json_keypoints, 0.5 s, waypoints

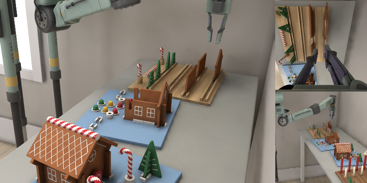R 837 150 202, -1 0 -100, 100 1 -1, 20. Base. Camera 1005 -1017 474, -34 85 -40, 92 39 3
{"arm": {"points": [838.2, 150.1, 321.6, 817.1, 149.7, 201.8, 856.9, 150.1, 201.4]}, "base": [0.0, 0.0, 0.000]}

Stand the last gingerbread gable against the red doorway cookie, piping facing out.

{"arm": {"points": [855.7, 240.1, 296.1, 836.3, 240.5, 176.1, 876.0, 240.3, 176.2]}, "base": [0.0, -0.1, 0.000]}
